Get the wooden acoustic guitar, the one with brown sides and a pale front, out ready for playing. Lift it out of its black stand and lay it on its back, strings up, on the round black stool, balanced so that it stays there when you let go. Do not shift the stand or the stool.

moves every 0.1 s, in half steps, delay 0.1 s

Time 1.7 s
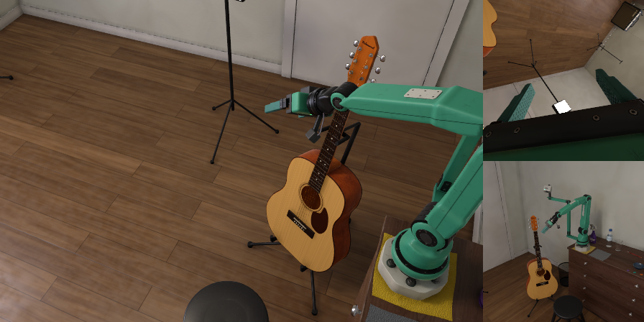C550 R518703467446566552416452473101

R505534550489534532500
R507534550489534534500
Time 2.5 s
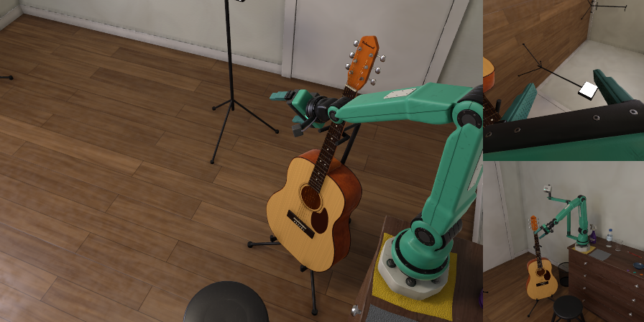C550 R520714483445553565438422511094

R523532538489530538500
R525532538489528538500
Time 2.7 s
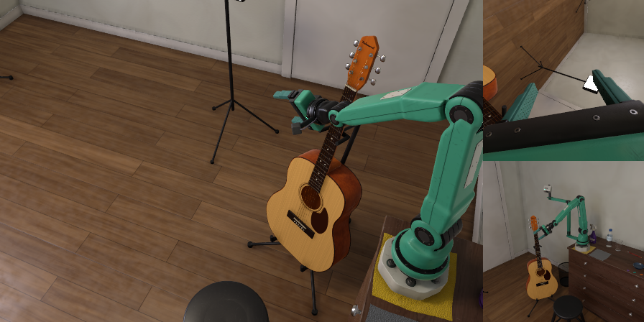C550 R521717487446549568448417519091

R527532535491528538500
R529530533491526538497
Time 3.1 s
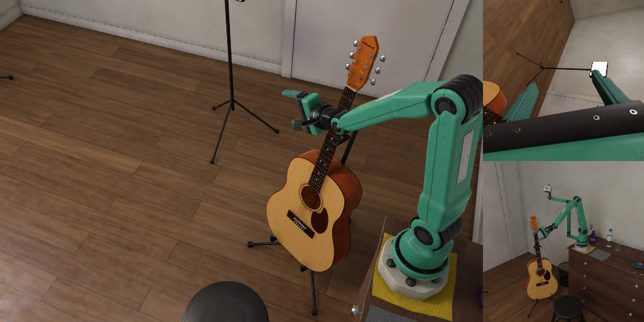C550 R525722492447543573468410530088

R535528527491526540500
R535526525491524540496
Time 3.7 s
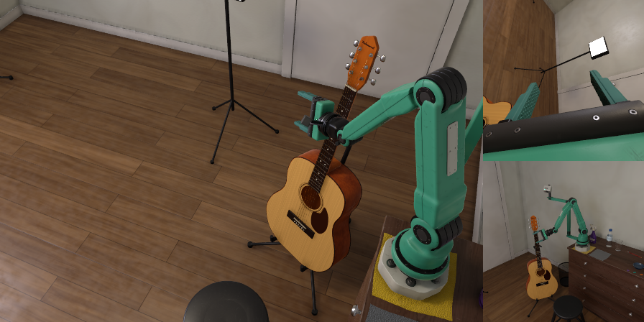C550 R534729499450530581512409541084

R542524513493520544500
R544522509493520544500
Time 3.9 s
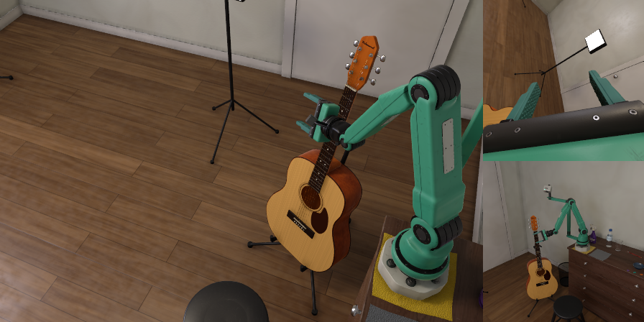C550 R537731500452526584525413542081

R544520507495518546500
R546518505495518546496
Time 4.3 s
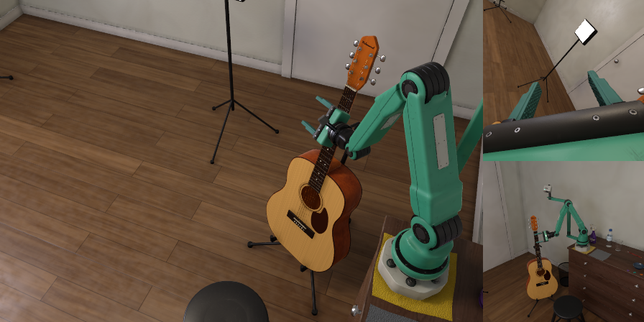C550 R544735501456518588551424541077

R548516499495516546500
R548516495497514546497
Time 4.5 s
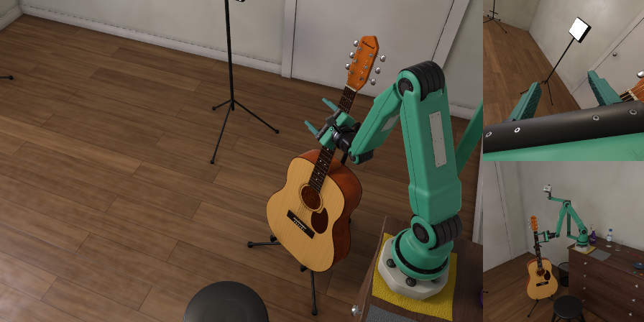C550 R548736502458513590562432539077

R548514495497514546500
R548512495497512546500
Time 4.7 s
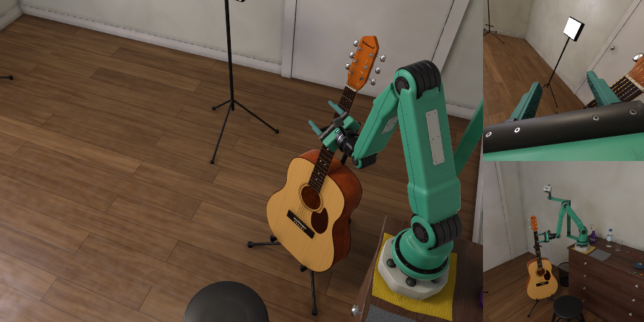C550 R551737502460511591570440538074

R548510495495512546500
R548508495495512546500
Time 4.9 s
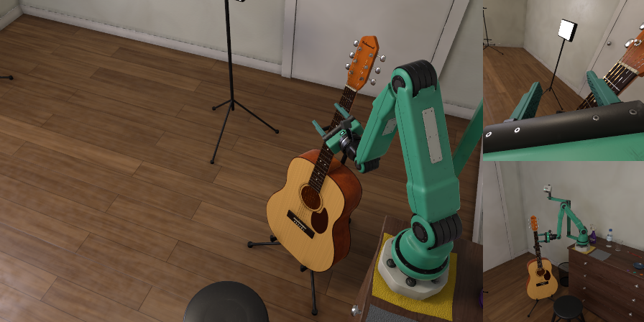C550 R556738501463505593581453535074

R546506497493510546500
R546504499493510548500
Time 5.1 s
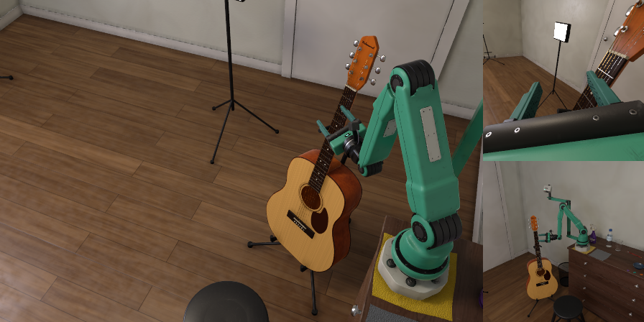C550 R559739501465502594587464533074

R546504501491510548500
R546502503491510546500
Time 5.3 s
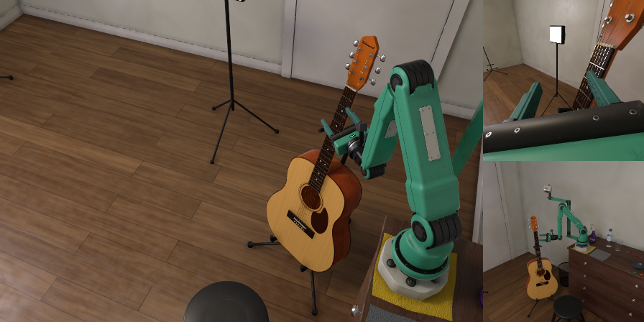C550 R563739500468500595592477531074

R542502505491510544500
R540502507491508542500
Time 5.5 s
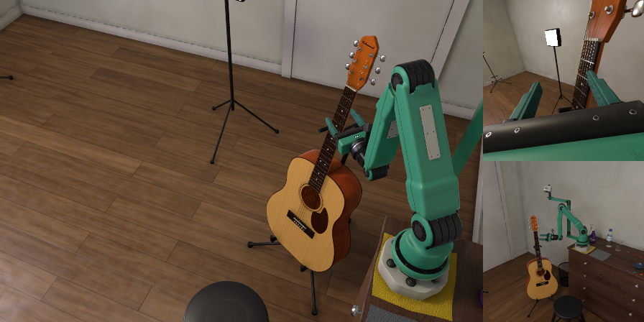C550 R567740501471498596595491529074

R534500507491508538500
R530500505493506532500
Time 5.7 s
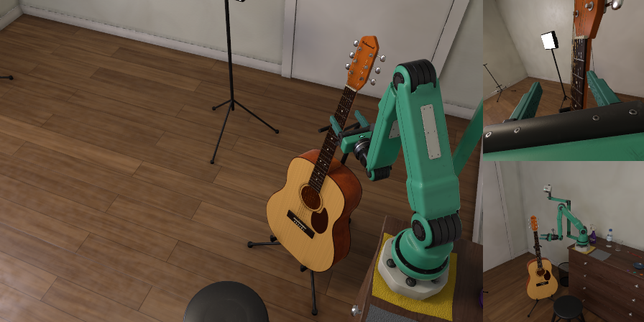C550 R570740501473497596596504527074

R522500506494504524500
R514500504496504516500
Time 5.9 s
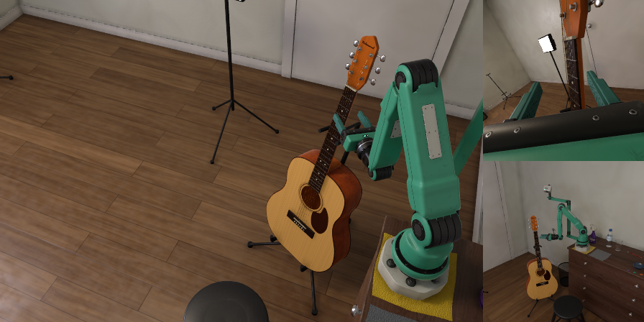C550 R573740502475497597596514525074

R508500502
hold
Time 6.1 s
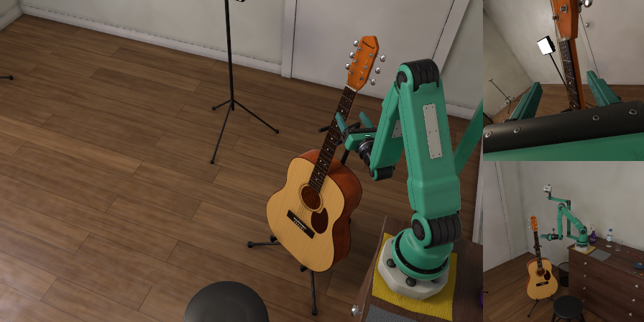C550 R574740502477497597595520523074

R502500500500500502500
hold
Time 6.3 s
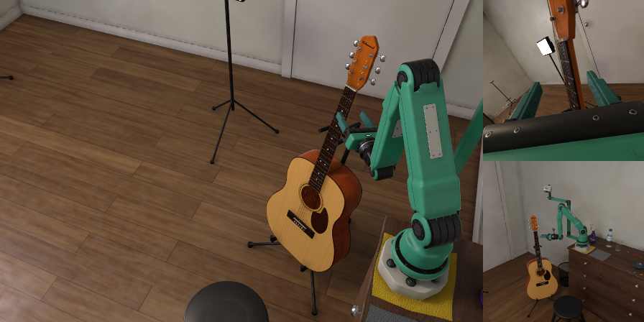C550 R575740502477497597595521523074

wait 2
R502496504502500500500
R504490510504502500500
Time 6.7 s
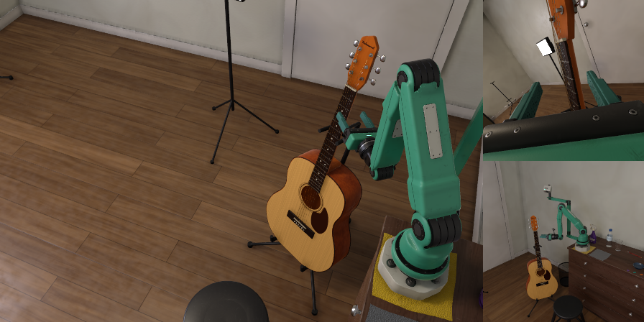C550 R575740502477497597595522523074

R508476524508504502500
R513464538512504504497
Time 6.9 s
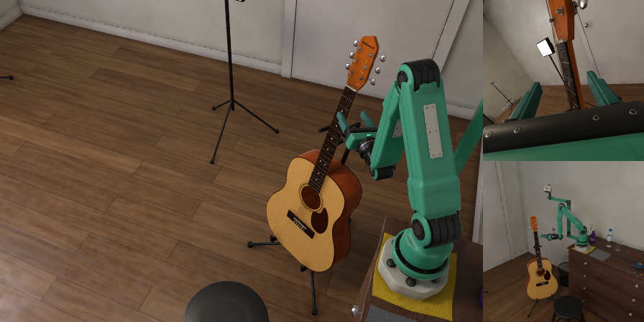C550 R575739503477496597595522523074

R515452552516506504500
R515448564518506506500
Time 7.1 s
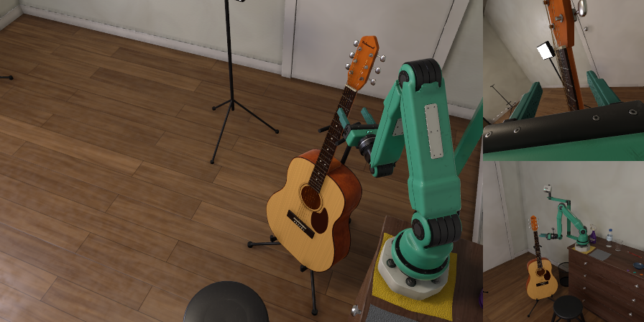C550 R576737505478493597595522522074

R511448570518506504500
R505452572516504504494
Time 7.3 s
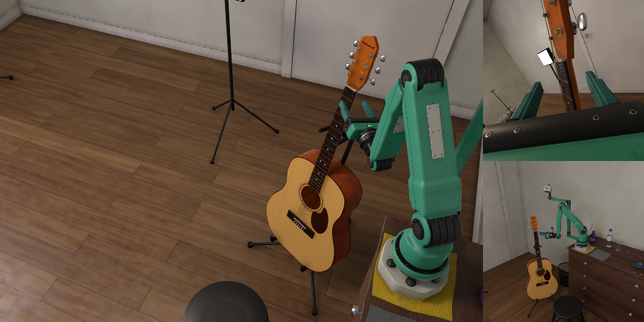C550 R577733510480488597595522522071

R493460566514502502500
R481466554514498502494
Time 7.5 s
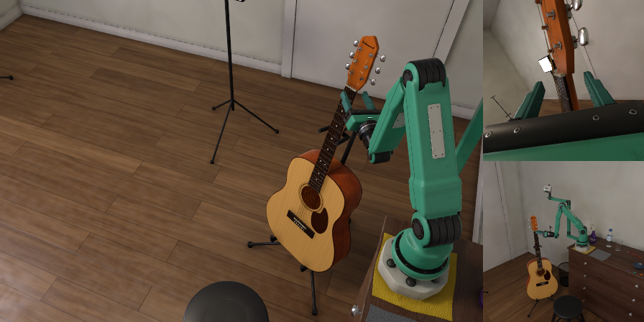C550 R577728516482483597595522522065

R467470531514494500500
R452474505512492496495
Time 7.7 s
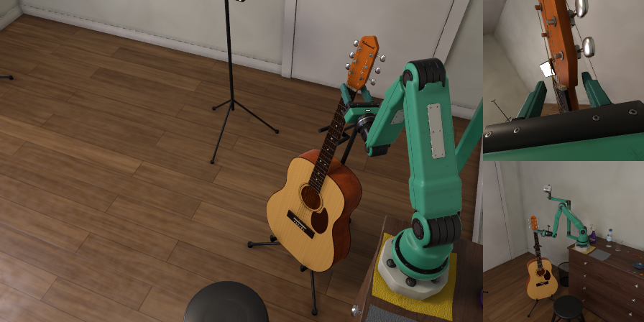C550 R576725521482479596595522523059

R438474479512488494500
R425474460512486492496
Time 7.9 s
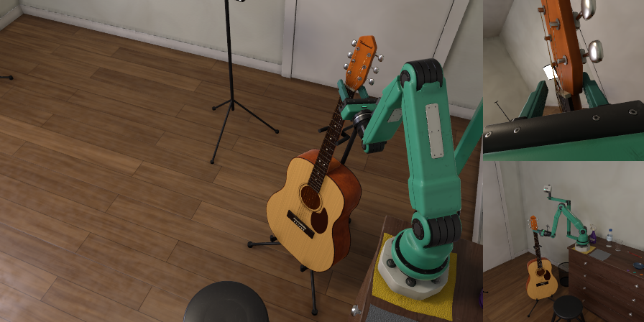C550 R573723523480476595595520525054

R415478444512484490500
R411482438512482490497
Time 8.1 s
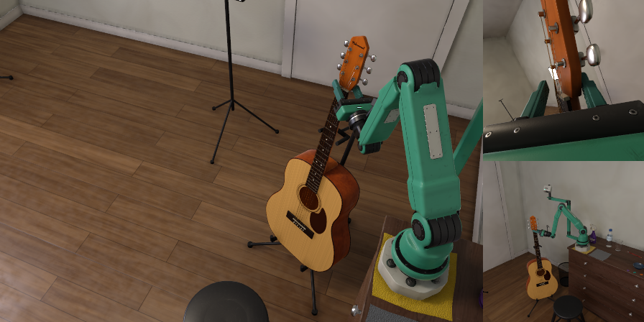C550 R567721520476473593594518529051

R409484434512482490500
R409488434512482490500
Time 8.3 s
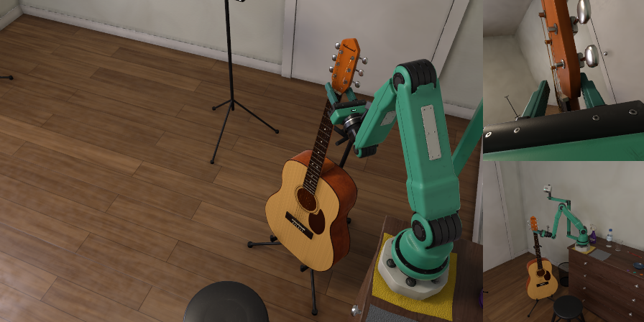C550 R560720515471471591593514534048

R411490434512482488500
R413494438512482488496
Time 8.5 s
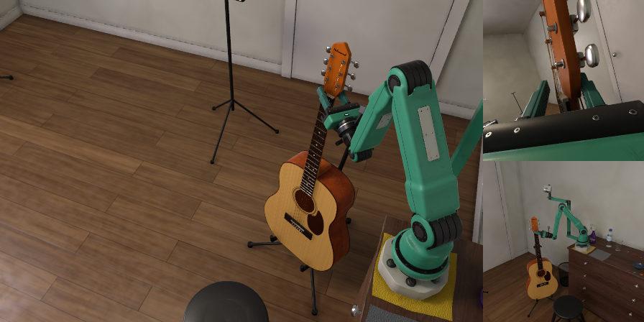C550 R553718509465469588591510540048

R425496446510484490500
R437498453508486492500
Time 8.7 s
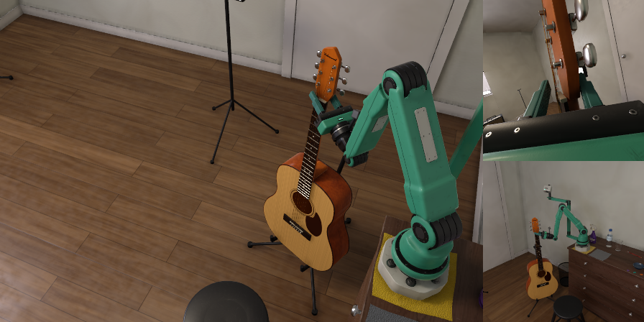C550 R546718504460467585589505544045

R455498467
R472500479
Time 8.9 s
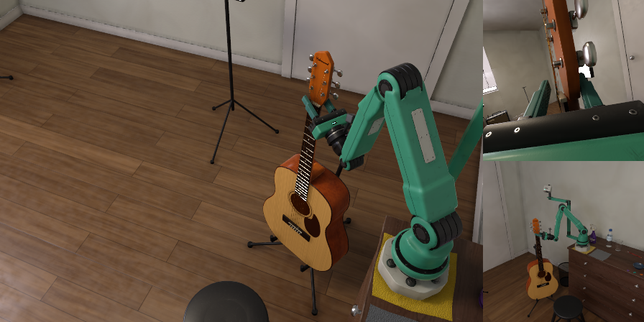C550 R541718500455466583588502548044

R484500488502496498500
hold
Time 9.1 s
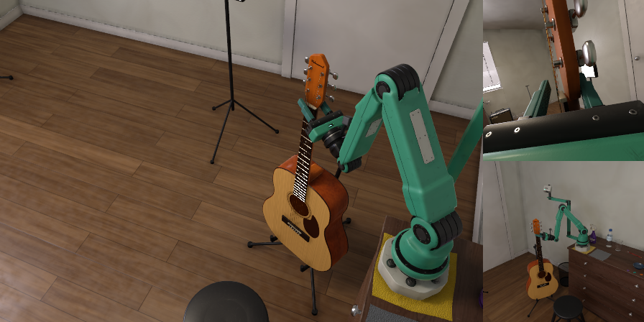C550 R538717498453466581587501550044

hold
R500500500500500500460
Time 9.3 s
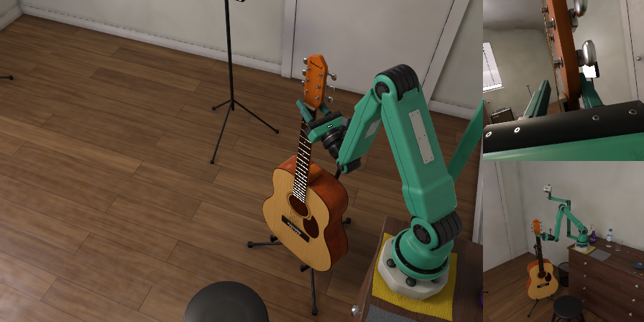C550 R537717497453466581586500551044

R500500500500500500460
R500500500500500500460
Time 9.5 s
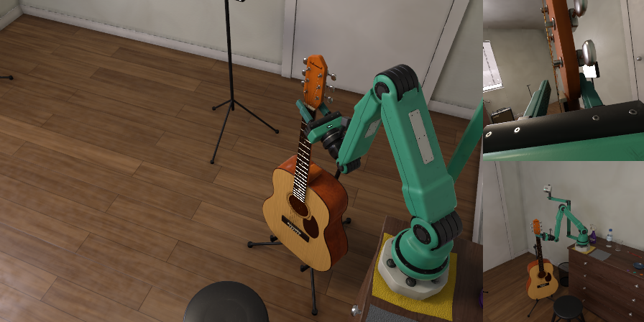C550 R537718497452466581586500551044

R500500500500500500465
hold
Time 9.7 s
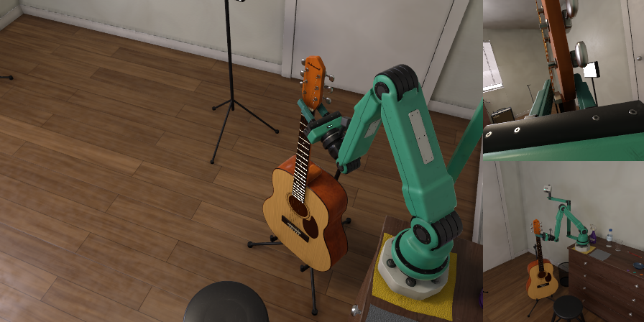C550 R537718497452466581586500551033

hold
hold
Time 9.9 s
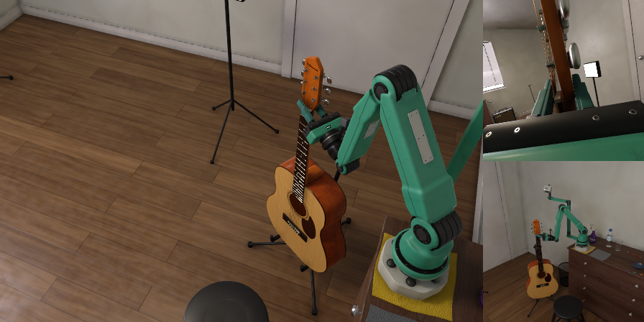C550 R536718496452466581586501552029

hold
hold
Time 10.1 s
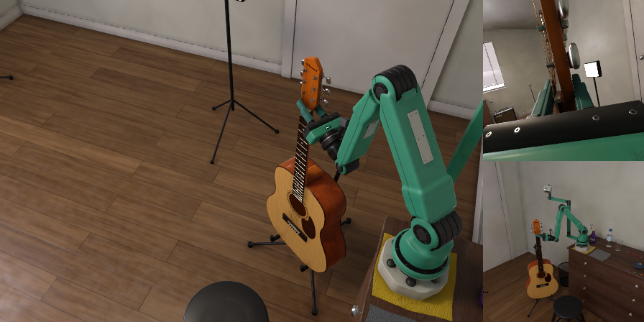C550 R536718496451466580585501552029

hold
hold
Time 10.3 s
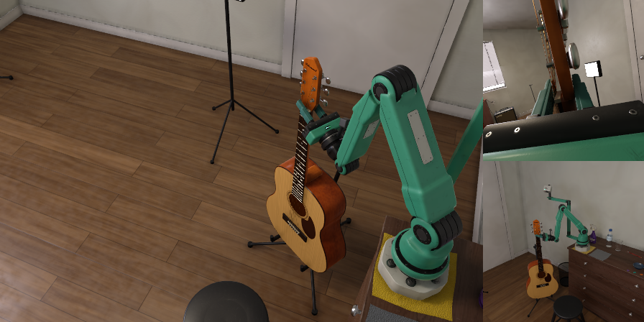C550 R535718496451466580585501552029

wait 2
R514494508
R514490508
R514480508500504500500
R514468508
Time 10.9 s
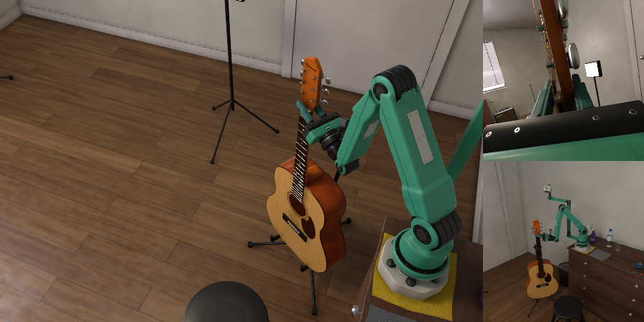C550 R535718496451466580585501552028

R508450506500502502500
R498428502500498502500
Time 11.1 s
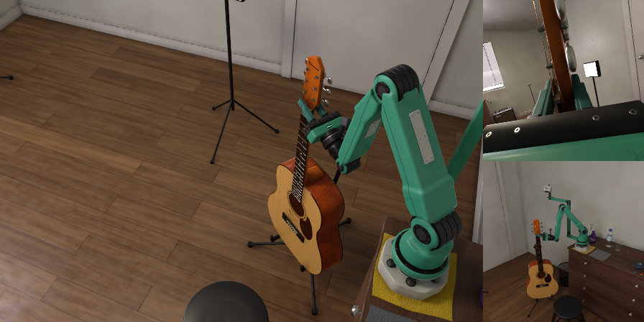C550 R536717496452466581586501552027

R486402496500496502500
R476390490500494502500
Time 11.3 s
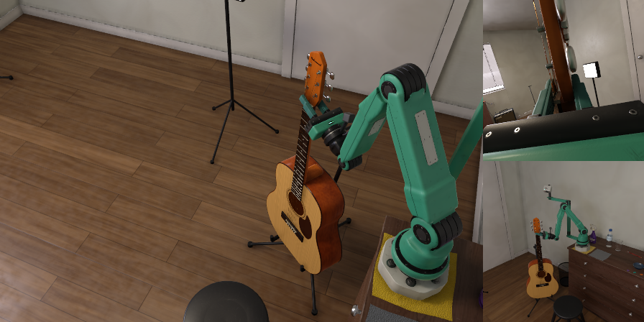C550 R537712497452466581586503551027

R462382481500488504500
R445382469500484506500
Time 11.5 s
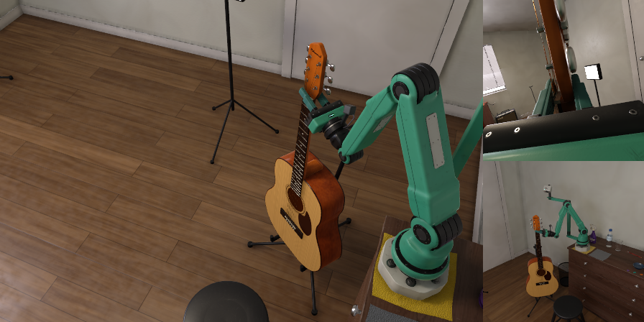C550 R536705496451467581585503552027

R429384461502480506500
R415388454500478504500
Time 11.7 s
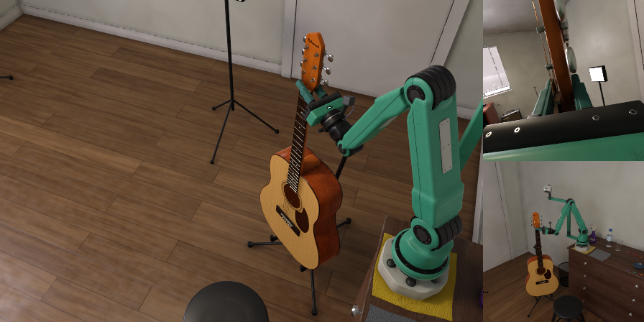C550 R532696494449467579583505556027

R405394450502476502500
R397396444502474500500
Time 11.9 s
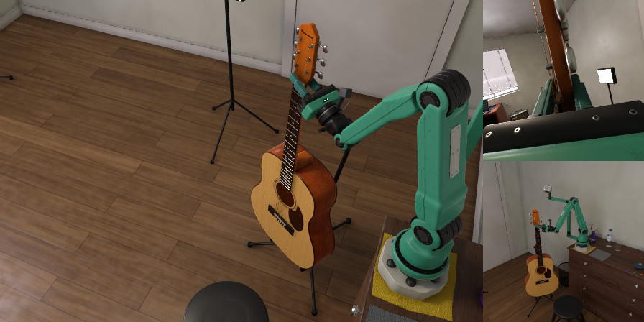C550 R526688491445466576579506560027

R393398442502474500500
R391398438504474500500
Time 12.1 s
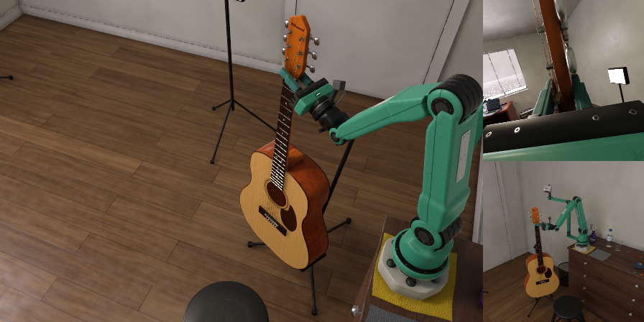C550 R518680487440467572575507566027

R391400434504474500500
R393400430504474500500
